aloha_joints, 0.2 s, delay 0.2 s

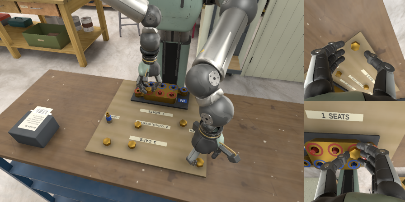R joints 112 10 -116 115 -64 11 -86, 419 -29 78, 0 -5 -100, 13 -99 5, 22, tips 0 -19 145, 23 14 145, 0 21 147, -23 14 145. L joints 99 6 -135 37 -71 39 -98, 702 222 72, -4 4 -100, 75 -66 -5, 49, tips 0 34 145, 23 -33 146, 0 -33 146, -23 -33 147. Torso joints 743. Base. Camera 1013 140 618, -68 -18 -71, -24 97 -2
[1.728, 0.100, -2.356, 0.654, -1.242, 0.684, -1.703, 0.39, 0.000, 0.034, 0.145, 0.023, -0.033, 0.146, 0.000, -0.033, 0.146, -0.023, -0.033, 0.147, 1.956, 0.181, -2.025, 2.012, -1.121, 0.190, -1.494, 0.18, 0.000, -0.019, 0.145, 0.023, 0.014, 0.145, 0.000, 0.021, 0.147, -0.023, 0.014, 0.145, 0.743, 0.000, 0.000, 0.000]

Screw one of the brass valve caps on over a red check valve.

[1.729, 0.102, -2.354, 0.657, -1.243, 0.682, -1.702, 0.32, 0.000, 0.027, 0.144, 0.023, -0.028, 0.146, 0.000, -0.028, 0.147, -0.023, -0.028, 0.147, 1.876, 0.230, -1.942, 1.973, -1.208, 0.197, -0.633, 0.06, 0.000, -0.012, 0.143, 0.023, 0.014, 0.145, 0.000, 0.012, 0.144, -0.023, 0.014, 0.145, 0.743, 0.000, 0.000, 0.000]
